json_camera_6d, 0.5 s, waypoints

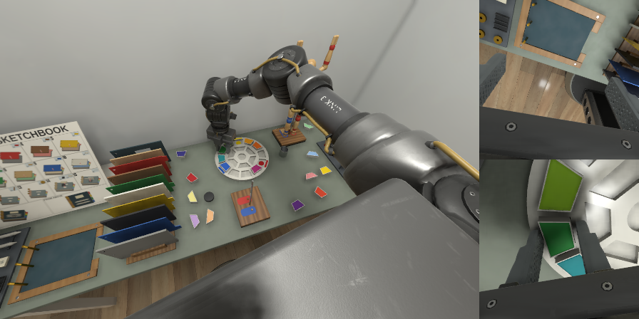R -74 -45 797, 0 60 80, 94 27 -21, 37. L -569 109 327, 0 60 80, 91 -34 25, 110. Base. Head -25 53. Camera 637, 0 -60 -80
{"right": {"position": [-0.074, -0.045, 0.797], "rotation": [0.343, -0.748, 0.568, 0.939, 0.274, -0.206], "gripper": 0.037}, "left": {"position": [-0.569, 0.109, 0.327], "rotation": [-0.421, -0.725, 0.545, 0.907, -0.336, 0.253], "gripper": 0.110}, "base": [0.000, 0.000, 0.000], "head": [-0.434, 0.927]}

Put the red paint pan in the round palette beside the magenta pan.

{"right": {"position": [-0.102, -0.036, 0.754], "rotation": [0.068, -0.800, 0.596, 0.998, 0.056, -0.038], "gripper": 0.041}, "left": {"position": [-0.569, 0.109, 0.327], "rotation": [-0.421, -0.726, 0.544, 0.907, -0.336, 0.253], "gripper": 0.110}, "base": [0.000, 0.000, 0.000], "head": [-0.433, 0.927]}
